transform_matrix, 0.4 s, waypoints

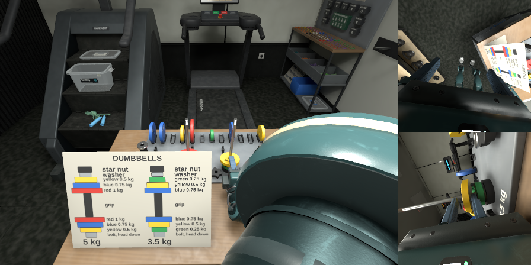R 340 -548 73, 67 -74 0, 0 0 -100, 31. L 547 179 496, 0 0 -100, 0 -100 0, 110. Base. Head -49 39. Camera 86 -65 656, 51 -59 -63, -75 -66 0
right matrix: -0.744 0.003 0.668 0.340 -0.668 0.001 -0.744 -0.548 -0.003 -1.000 0.001 0.073; gripper: 0.031
left matrix: 1.000 0.000 -0.001 0.547 0.000 -1.000 0.001 0.179 -0.001 -0.001 -1.000 0.496; gripper: 0.110
base: 0.000 0.000 0.000
head: -0.852 0.679

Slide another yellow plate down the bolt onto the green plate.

right matrix: -0.726 -0.044 0.686 0.320 -0.686 -0.008 -0.727 -0.522 0.037 -0.999 -0.024 0.084; gripper: 0.030
left matrix: 1.000 0.000 -0.001 0.547 0.000 -1.000 0.000 0.180 -0.001 0.000 -1.000 0.496
